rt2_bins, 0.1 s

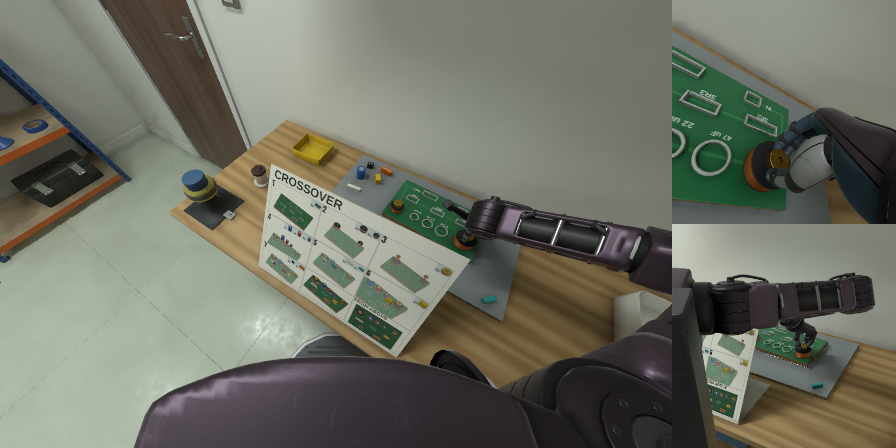R 422 -365 71, 0 0 -100, 55 -84 0, 20, tips 12 23 105, 20 55 105, 6 55 105, -8 36 47, -18 35 43. Base. Camera 121 -3 603, 54 0 -84, 0 -100 0

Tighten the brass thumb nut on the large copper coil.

0 128 128 128 127 128 119 241 128 128 128 128 129 129 128 128 128 128 128 128 128 128 128 128 128 128
